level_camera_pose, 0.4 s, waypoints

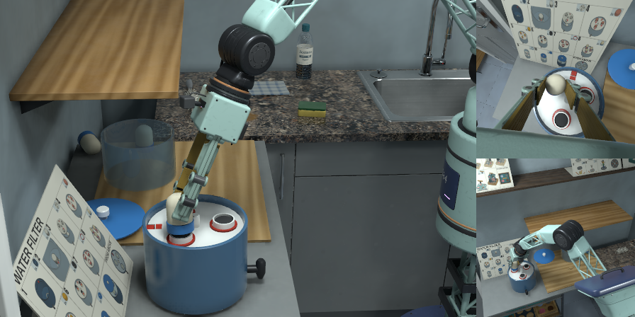R -113 723 1246, -39 89 -24, -22 17 96, 51. Camera 946, 0 45 90, 100 0 0
R472681562461589476478517596051

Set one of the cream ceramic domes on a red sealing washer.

R472682561461588475478517596037
